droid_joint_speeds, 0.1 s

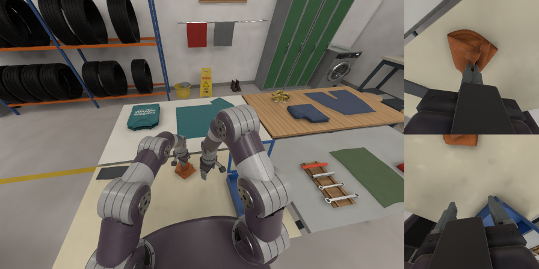R joints -13 24 22 111 0 23 -31, 391 -115 975, -1 0 -100, 70 -71 0, 75. L joints -20 49 33 57 -1 41 -19, 521 23 896, 1 1 -100, -65 -76 -1, 4. Torso joints 781. Base. Camera 23 -15 1659, 69 -12 -71, -18 -98 0

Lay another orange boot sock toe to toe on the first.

[0.00, 0.00, 0.00, 0.00, 0.00, 0.00, 0.01, 0.20, -0.12, 0.27, 0.02, -0.13, -0.03, -0.16, 0.03, 1.00, 0.001, 0.000, 0.000, 0.00]
